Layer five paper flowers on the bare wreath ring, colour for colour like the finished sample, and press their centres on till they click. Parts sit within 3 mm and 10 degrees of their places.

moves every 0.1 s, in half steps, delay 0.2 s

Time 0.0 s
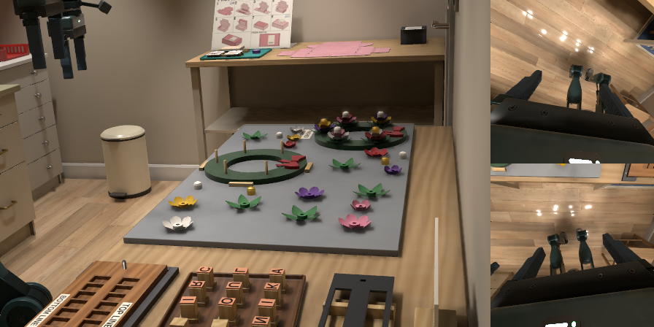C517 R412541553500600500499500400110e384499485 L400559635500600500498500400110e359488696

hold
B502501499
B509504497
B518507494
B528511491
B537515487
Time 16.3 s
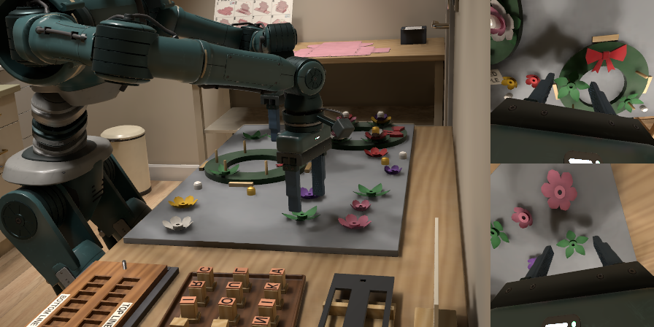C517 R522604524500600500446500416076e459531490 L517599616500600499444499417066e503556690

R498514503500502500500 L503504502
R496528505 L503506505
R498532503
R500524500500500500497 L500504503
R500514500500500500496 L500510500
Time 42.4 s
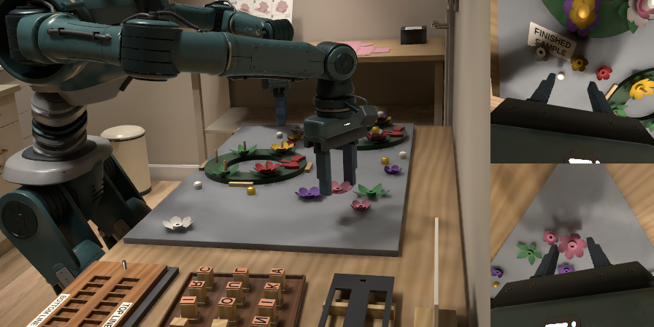C517 R534599527501600500428501430054e467531498 L519601660500600499491499400062e480541724

R456496605502484501500e520490523 L527518544500476500497e493492505
R457496604502484501500 L514512521500484500500e500496500
R457496604502484501500 L505502507501494498497
R455500602502484501500
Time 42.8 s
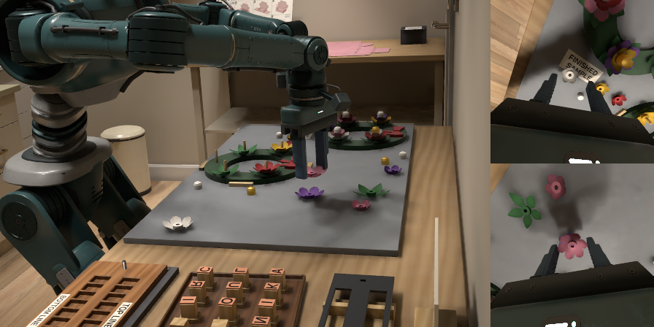C517 R524598552500600499438500422054e471529503 L529605674500600499511499401056e476539727

R457496604500484500500 L500500500500500500497
R457496604500484500500
R457496604500484500500 L500500500500500500497
R457498604502486501500
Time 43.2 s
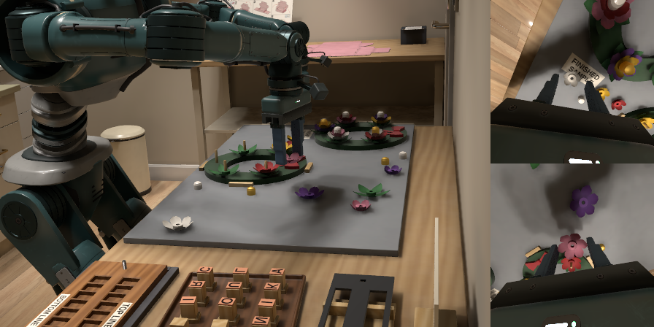C517 R515597573500600499447500415054e477529513 L529605675500600499512499401050e476539727

R457496604502486501500 L500500500500500500497
R457496604500484500500
R457496604500484500500
R457498604501484498500
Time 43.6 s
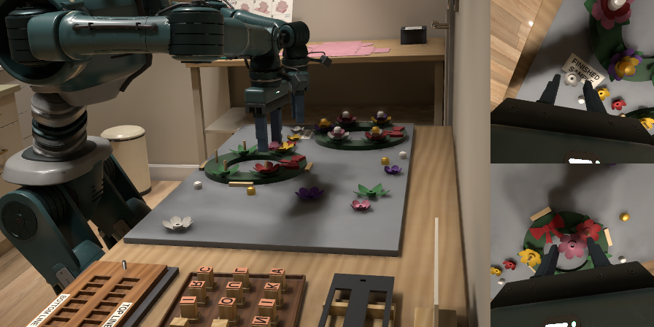C517 R507597595500600500457500410054e484530528 L529605675500600499512499401044e476539727

R457498601501484498500
R463504586500484500500
R473510567502486501500
R484514540502490501500
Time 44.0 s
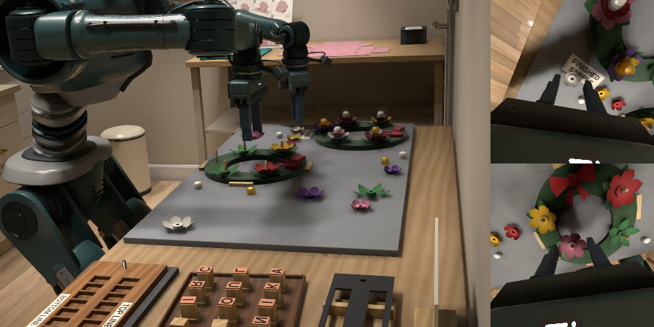C517 R499596614501600499466500406054e486530542 L529605675500600499512499401044e476539727

R492514519500492500500
hold
hold
R501500498
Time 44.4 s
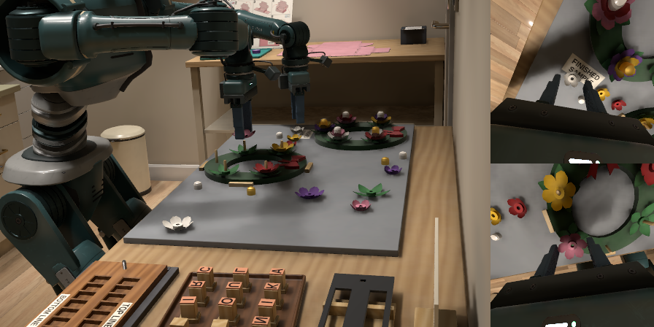C517 R495599623500600499474499403054e487532551 L529605675500600499512499401044e476539727

hold
hold
R501502498 L498514499500504500500
R501506498 L497526498500506500500
R501512498 L497530498
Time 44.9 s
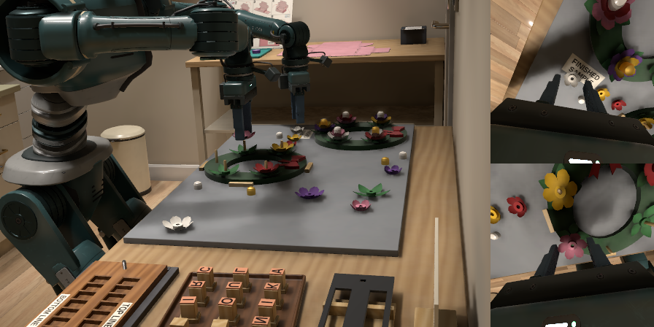C517 R495599623500600499475499403054e487532551 L529605675500600499512499401044e476539727

R500518500 L500524500500502500497
R500524500 L501516498500502500496
R500526500
R500520500 L500502500500500500497
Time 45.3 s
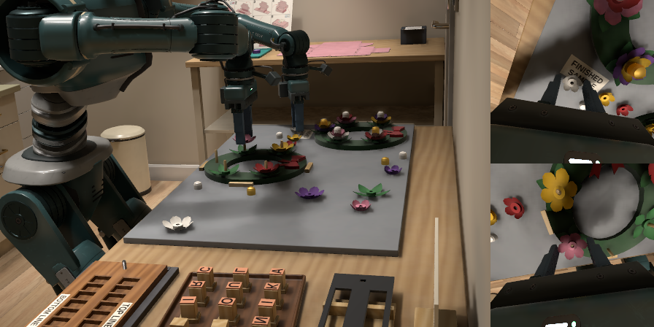C517 R495603623500600499475499403054e486534551 L529611674500600499509499400040e476541726

R500512500
L500500500500500500497
R500502500500500500509
hold
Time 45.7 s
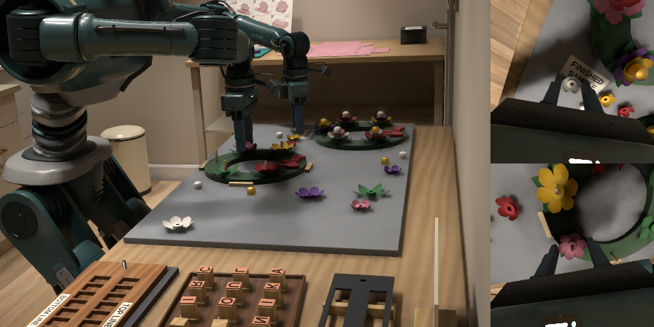C517 R496606623500600499475499403054e486536552 L529611674500600499509499400036e476541726

hold
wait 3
R500498500
R500488500500504500500
R502476497500508500500
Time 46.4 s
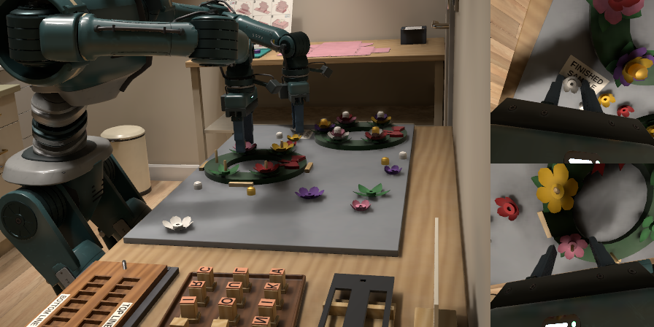C517 R495606623500600499475499403063e486536552 L529611674500600499509499400035e476541726

R511466486501514498500
R523462470501520498514
R543474445502522501500
R562488424500522503500 L500496500
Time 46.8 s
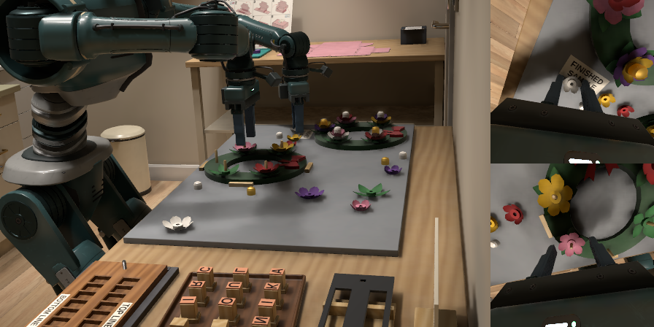C517 R498600620501600500466500406068e487533548 L529611674500600499509499400035e476541726

R572500411500522500500 L500480500500502500500
R572504411500522500500 L500460497500506500500
R572506411500522500500 L496442482500512500500
R572508411500522500500 L491432463500516500500
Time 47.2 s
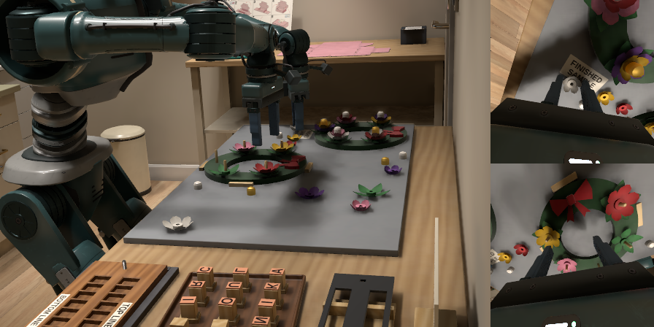C517 R511598603500600500451500413077e485532535 L529607674500600499507499400035e476540727

R572508411498524499500 L483448431500518500500
R572508411498524499500 L478472404502520501500
R573506413500522500500 L477492390502520501500
R573506413500522500500 L475498389500518500500
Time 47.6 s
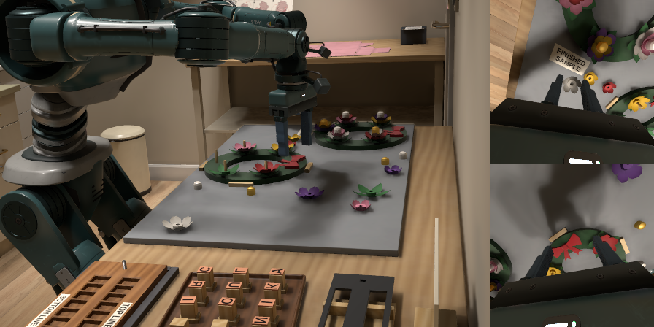C517 R526600585500600500437500422077e483532526 L525597661500600499494499400035e482540723

R572506411498522499500 L472502389500518500500
R572506411498522499500 L475502389500520500500e561518428
R572508411500522500500 L475504389500520500500
R568508416500522500500 L475504389497518500500
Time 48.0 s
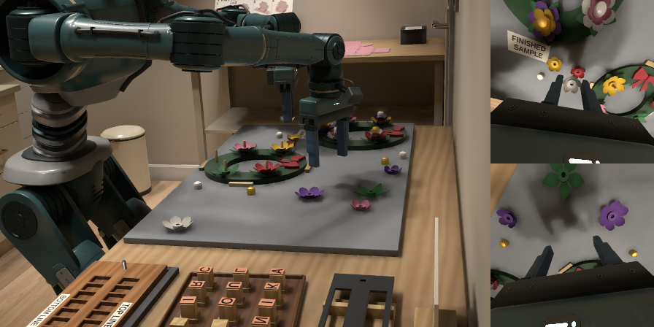C517 R541601566500600500425500433077e482534523 L520596638500600500480500402035e495546709

R553512435500522497500 L475502389497518500500
R535516459500520497500 L475502389500520500500
R518512481498514499500 L474502388500520500500
L475502389500518500500
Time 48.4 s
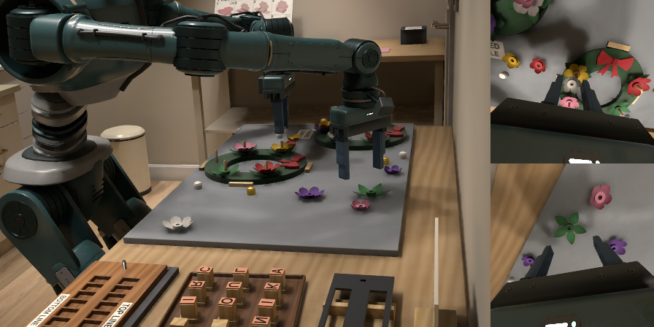C517 R552603552501600500416501446077e483536527 L514597615500600500467500406035e505549689

R502500501 L474502391498518499500
L474502393498520499500
L477504406499520502500
L484506426499518502500
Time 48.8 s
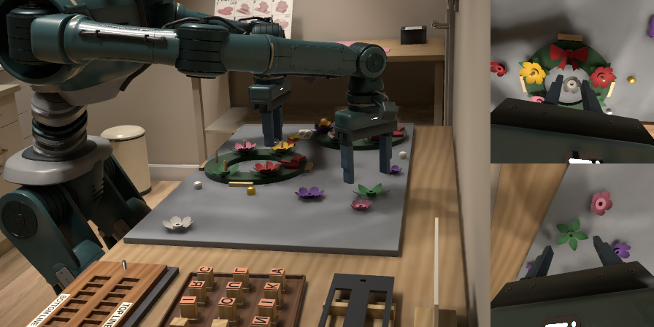C517 R553604551501600500415500448077e483537528 L509598592500600500454500411035e510551667

L490510454498514499500
L496512476498510499500
hold
hold
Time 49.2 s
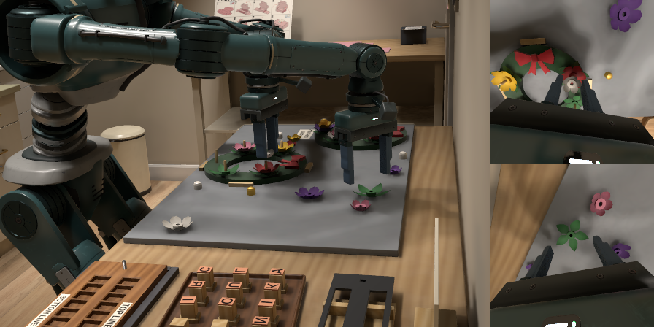C517 R553604551501600500415500448077e483537528 L506599581500600500445500416035e510551656

hold
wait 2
R500514500
R501528498502500501500 L499504502
R500532500 L500512503
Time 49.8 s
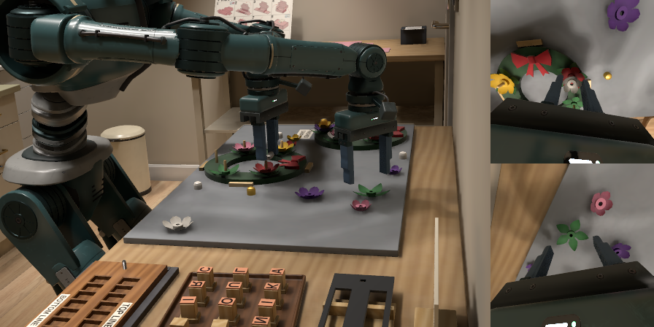C517 R553604551501600500415500448077e483537528 L506600581500600499445499417035e510551656

R500524500500502500497 L500518503
R500514500500500500496 L500516500500502500500
R502506501 L500514500500506500500
R502502501500500500497 L500510500
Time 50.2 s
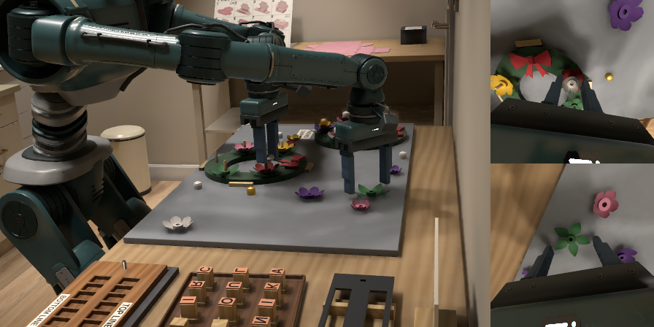C517 R553609551500600500414500448074e483540529 L506602581500600499445499417035e510552657

L500508500
R498500499500500500497 L500506500
L500504500500500500509
R500500500
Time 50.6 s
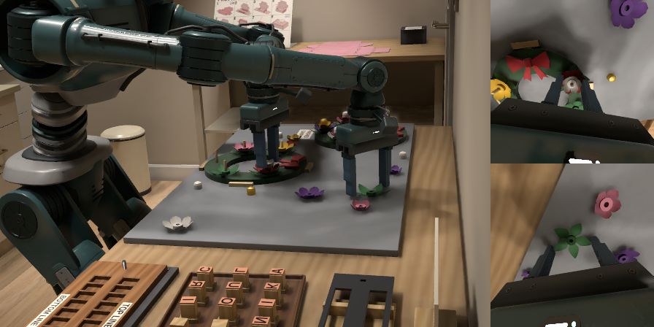C517 R553610551500600500414500448068e483540530 L506604581500600499443499418035e510553657

hold
hold
hold
hold
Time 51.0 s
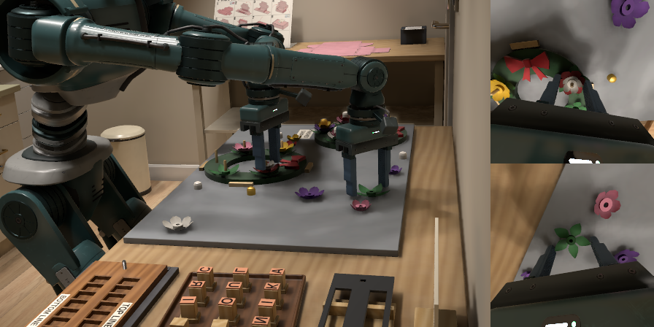C517 R553610551500600500414500448067e483540530 L506604581500600499443499418044e510553657

L500498500
L500488500
R500500500500500500497 L502476504500498500500
R500500500500500500509 L504470518500494500500
L508470539500492500500
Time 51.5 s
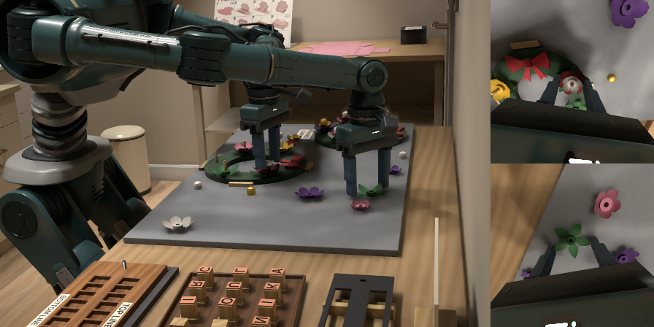C517 R553610551500600500414500448067e483540530 L506603581500600499443499418044e510552657

R500500500500500500497 L514478567500492500500
R500498500 L520488592500492500500e495496588
R500482500 L521496603502492501500e486502599
R497462500500502500500 L521500603502492501500
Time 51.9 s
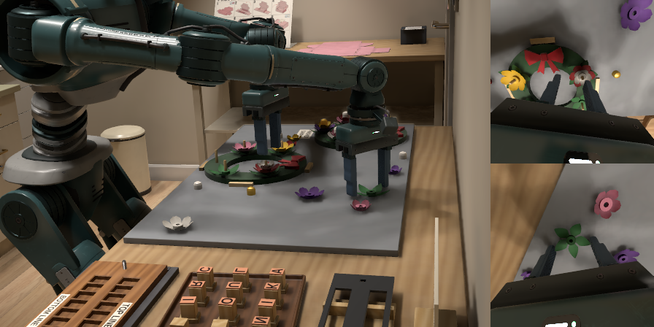C517 R553610551500600500415500448065e483540530 L509598592500600499447499415044e510550670

R487438510500504500500 L521500603500492500500
R470432522500504500500 L521500603500492500500
R447446542500504500500 L523500604500492500500
R424470558500506500500 L521502603502492501500
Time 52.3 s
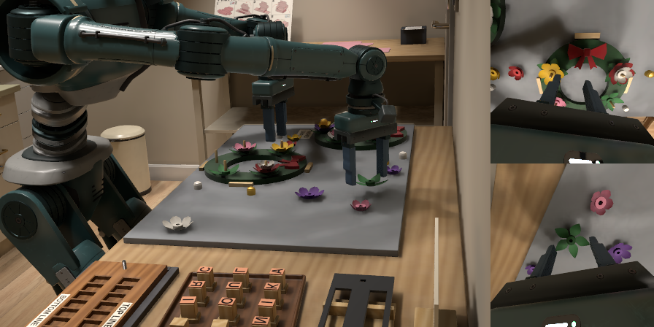C517 R551601553500600500414500450063e482534524 L513597613500600499452499412044e505549691

R413490566500506500500 L521510600502492501500
R410498569e492484478 L518522593500492500500
R410504569500504503500 L514534567501492498500
R412504571500506503500 L507538533501492498500
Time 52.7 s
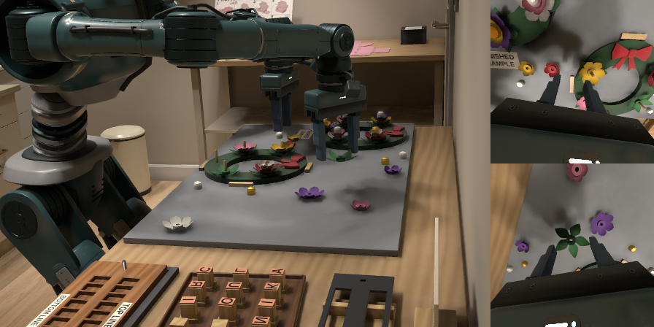C517 R538595563501600500412501452063e480531518 L517598632500600499457499410044e498547705

R410504569502506501500 L503528510
R410504569502504501500
R410502569500504500500
R412502571500506500500
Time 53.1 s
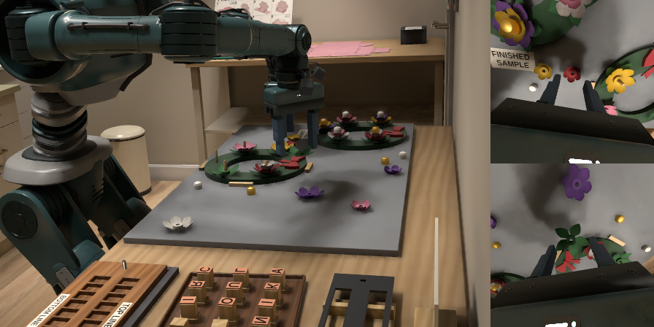C517 R517596579501600500410501456063e479529517 L519605641500600499461499408044e492547711

R412502571
R412502571500504503500
R411502568500506503500
R414502567
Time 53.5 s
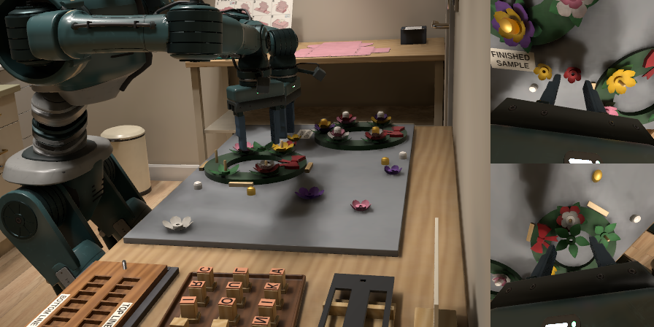C517 R499597594501600500409501459063e482529524 L519605641500600499461499408044e492547711

R424506558500504500500
R440508547500506500500
R462510529
R482510514
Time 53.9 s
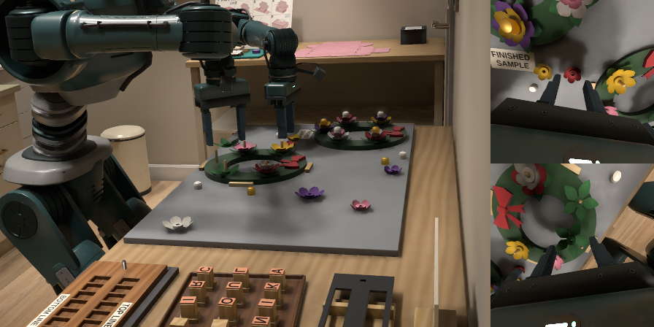C517 R482598607500600500408500462063e485531535 L519605641500600499461499408044e492547711

R493508505
hold
hold
hold
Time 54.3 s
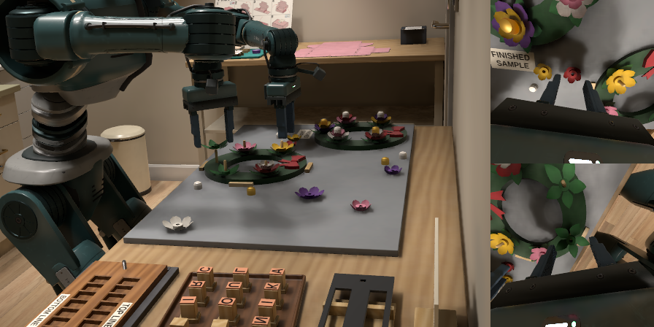C517 R478599610500600500407500463063e486532537 L519605641500600499461499408044e492547711

hold
L500514500
R503504500 L500528500
R503512500 L500530500500500503500
R500520500 L500524500500500503497
R500530500 L500514500500502500500
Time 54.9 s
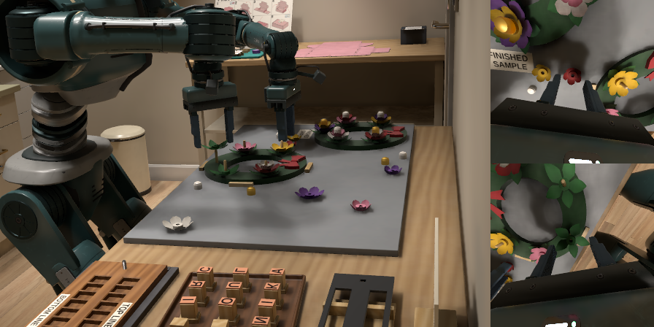C517 R479600610500600500407500463063e486532537 L519607641500600499461499408044e492548711

R500538500500498500500 L500508500500502500497
R500530500 L500502500500500500500
R500516500 L500500500500500500497
R500506500
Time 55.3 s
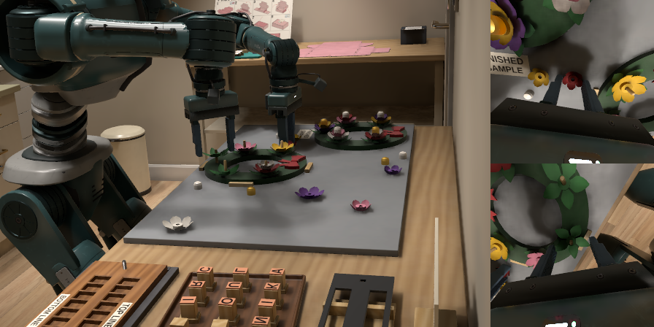C517 R479606610500600500407500463063e485536538 L519611641499600499461499408038e492549711

R500502500500500500512
hold
hold
hold
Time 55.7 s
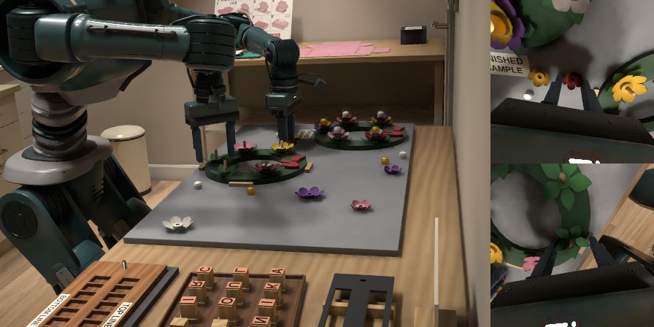C517 R479607610500600500407500462069e485537538 L519611641499600499461499408035e492549711

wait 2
R500498500
R500488500500496500500
R501476498500492500500
R507462491500486500500
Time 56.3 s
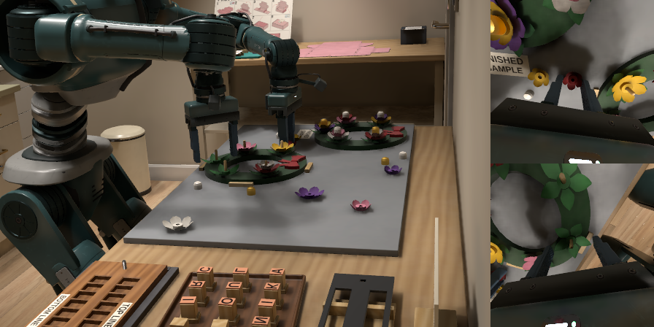C517 R479607610500600500407500462075e485536538 L519611641499600499461499408035e492549711

R517454478500482500497
R538462451500478500500
R558474429500478500500 L500498500500498500500
R568488413500478500497 L498484499500496500500
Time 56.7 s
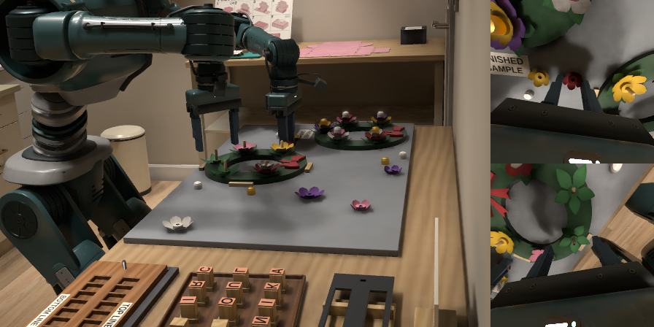C517 R483598605500600500413500451072e485531532 L519611641499600499461499408035e492549711

R572496411500478500500 L497468498500492500500
R570500410500478500497e472488432 L483454489500484500500
R572502411500478500500 L469450478500478500500
R572500411498478499497 L447458464500474500500
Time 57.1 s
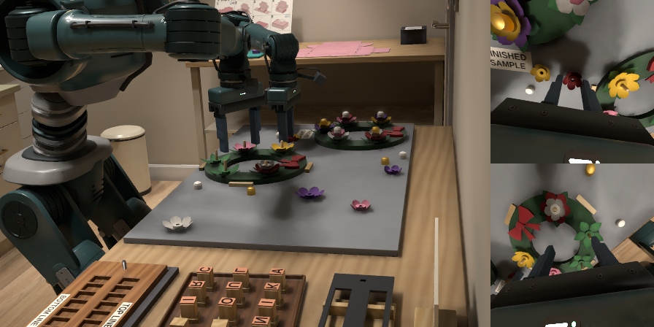C517 R497597587500600501422500437066e479528516 L518605640499600499467499406035e492547711

R570502410498478499500 L430474456500474500500
R570500410498478499500 L424484451500474500500
R570502410500478500500 L424492451500474500500
R571510413500478500500 L434498458500474500500
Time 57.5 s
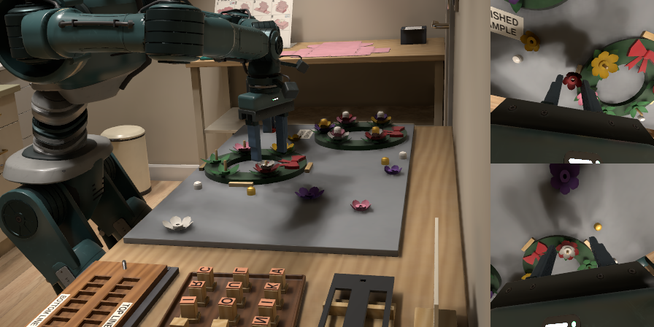C517 R511597568500600500433500426063e473527506 L505598632500600499485499401035e496548707

R566520419498478499500 L447502467500476500500
R546532445498476499500 L468506480500480500500
R522538472498478499500 L483508489500488503500
R506528492500486500500 L495506496499494502500
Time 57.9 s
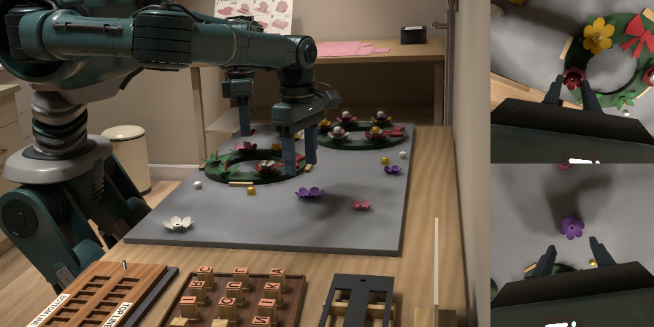C517 R524600552500600500445500416063e471530503 L494599625500600499501499400035e499552700

hold
R502500501
L500500500
hold
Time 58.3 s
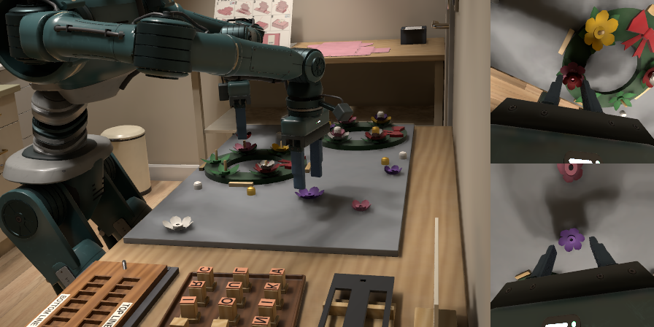C517 R525604551500600500451500413063e471532503 L493599624500600499504499400035e499553699

hold
R502514501498500499500 L500502500
R503528502 L499506502
R502534501 L499514502
R500526500500500500497 L500518500
R500514500501500498496 L500518500502498501500
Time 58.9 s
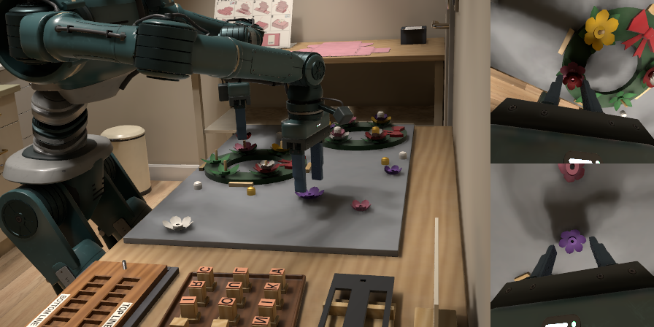C517 R526607551501600500451500413063e471533504 L493600624500600499504499400035e499553699

R500506500 L500514500500496500500
R500502500500500500497 L500510500
L500506500
R500500500500500500497 L500504500
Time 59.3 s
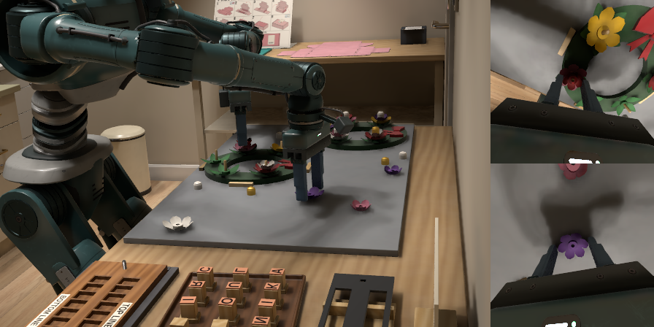C517 R526610551501600500451501413059e471535504 L493603624499600499505499400035e498555699

L500502500500500500509
hold
hold
hold
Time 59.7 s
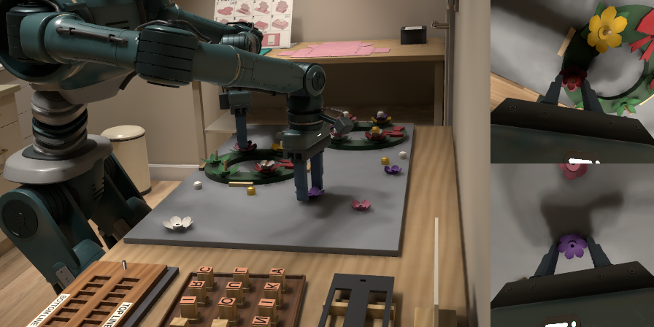C517 R526610551501600500451501413054e471535504 L493604624500600499506499400041e498555700

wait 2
L500498500
L502488501
L505478504
L516472515500502500500
L531474529
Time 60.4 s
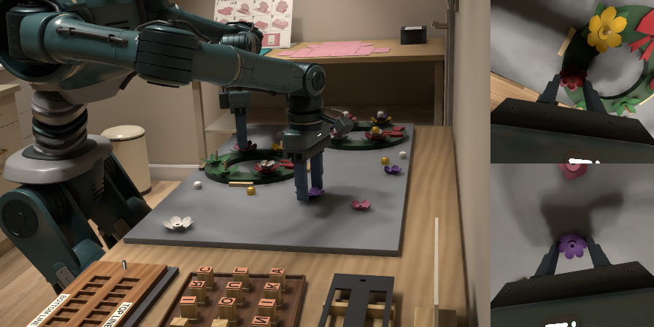C517 R526610551501600500451501413054e471535504 L493603624500600499506499400044e498554700

L553486552502504501500
R500498500 L571500568
R499484502 L580510576500504500500
R498464503500498500500 L580514576
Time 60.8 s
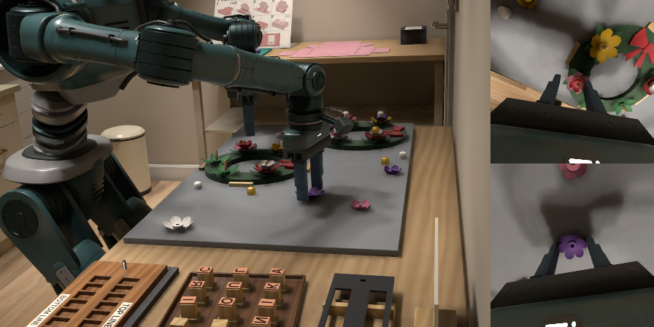C517 R526610551501600500451501413054e471535504 L499599630499600499504499400044e496550705

R493444509500494500500 L579514577501504498500
R482434519500492500500 L576514575
R464446543499492502500 L560518557
R448464563499492502500 L539520538500502500500
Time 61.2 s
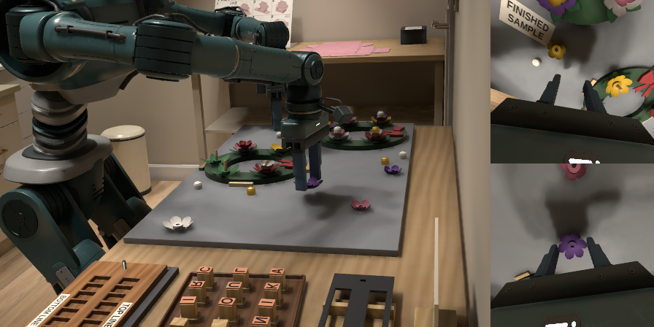C517 R524602553501600500453501412054e471530503 L518601648500600499501499400044e487544717

R439484574500492500500e514484518 L519514518e498500503
R437496578500492500500
R434504578502492501500
R436504579502492501500
